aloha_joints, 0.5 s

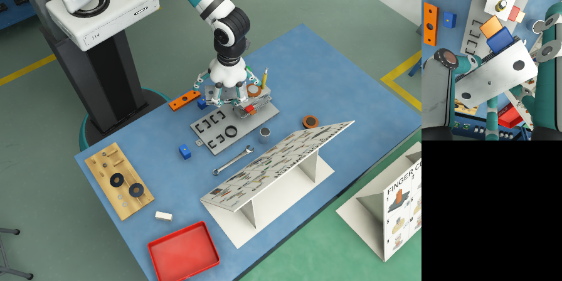R joints -11 30 93 0 57 49, 620 110 235, 0 0 -100, 79 -62 0, 53, tips 0 -36 146, 99 -32 140, 19 28 146, -19 28 146, -89 -29 145. Torso joints 723. Base. Camera 1035 -326 1025, -36 33 -87, 67 74 0
[-0.193, 0.520, 1.630, -0.001, 0.993, 0.859, 0.33, 0.000, -0.036, 0.146, 0.099, -0.032, 0.140, 0.019, 0.028, 0.146, -0.019, 0.028, 0.146, -0.089, -0.029, 0.145, 0.723, 0.000, 0.000, 0.000]

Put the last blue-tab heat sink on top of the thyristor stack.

[-0.340, 0.520, 1.499, 0.005, 1.127, 0.638, 0.24, 0.000, -0.007, 0.132, 0.100, -0.032, 0.140, 0.015, 0.004, 0.136, -0.015, 0.005, 0.137, -0.089, -0.029, 0.145, 0.723, 0.000, 0.000, 0.000]
